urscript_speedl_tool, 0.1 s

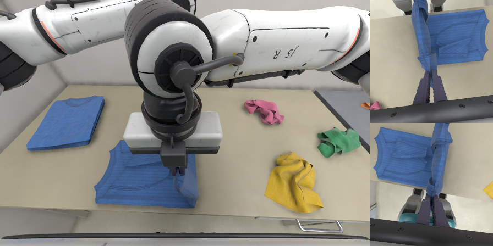R -15 307 119, 0 100 0, 100 0 1, 7. L -18 307 310, 0 100 0, -100 0 -1, 8. Base. Head 0 50. Camera 1369, 0 77 64, 100 0 0

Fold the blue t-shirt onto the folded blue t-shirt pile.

speedl(in_tool([-0.005, 0.046, 0.001, 0.00, 0.00, 0.24]), a=5) # right
rq_move(245) # right
speedl(in_tool([-0.006, -0.079, -0.003, -0.05, 0.04, 0.20]), a=5) # left
rq_move(247) # left
set_base([0.000, 0.000, 0.19])
set_head([0.00, 0.00])
